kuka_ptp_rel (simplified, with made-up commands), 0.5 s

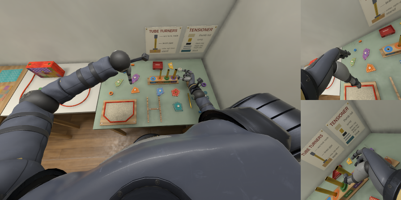R joints -18 23 10 93 19 0 91, 509 -405 905, 85 49 -21, 49 -87 -5, 39, tips 18 12 121, 14 87 123, 6 44 74, -10 40 66, -21 39 59. L joints 66 15 -78 104 31 -95 79, 518 -28 1036, 0 0 -100, -100 0 0, 96, tips 15 12 123, 21 -106 124, 4 -106 125, -13 -107 122, -28 -104 102. Torso joints 810. Base. Camera 108 -21 1500, 41 -14 -90, -33 -94 0

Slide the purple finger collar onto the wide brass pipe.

R: GRIP(72.1)
R: SET_thumb({thumb_x -3.6, thumb_y -9.9, thumb_z -1.1})
R: SET_index({index_x 0.4, index_y 7.7, index_z -0.8})
